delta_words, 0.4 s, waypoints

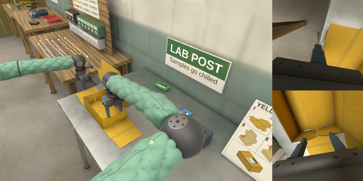R -125 701 767, 1 100 0, 80 -1 60, 68. L -379 768 1107, 0 100 0, 60 0 -80, 0. Base. Camera 787, -1 59 81, 100 1 0

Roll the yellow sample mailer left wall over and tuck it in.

R down 9 near 1 tipaway 0 open 1 L right 2 down 7 near 2 B500500500
